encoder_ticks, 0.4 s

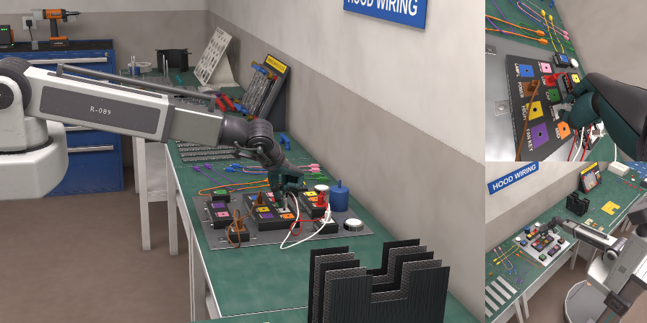R joints 0 76 95 29 -49 -61, 686 75 56, 5 -7 -100, 71 71 -1, 0, tips 14 39 122, 17 61 122, 7 33 75, -8 29 69, -17 31 61. Torso joints 698. Base. Camera 357 -1375 678, 14 93 -33, 99 -15 0
2048,2911,95,2379,1485,1359,0,14,39,122,17,61,122,7,33,75,-8,29,69,-17,31,61,698,0,0,2048

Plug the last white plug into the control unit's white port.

2049,2904,96,2382,1490,1354,0,18,62,110,20,36,113,7,33,70,-8,29,64,-16,31,58,698,0,0,2048
